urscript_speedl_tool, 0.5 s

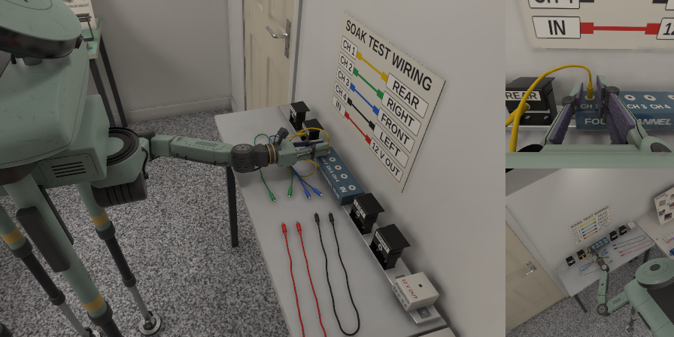R 206 675 871, 96 2 26, 26 0 -97, 22. Base. Camera 756, 0 66 75, 100 1 0

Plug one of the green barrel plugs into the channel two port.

speedl(in_tool([0.116, 0.004, -0.100, 0.03, -0.81, -0.03]), a=5)
rq_move(207)
set_base([0.000, 0.000, 0.000])
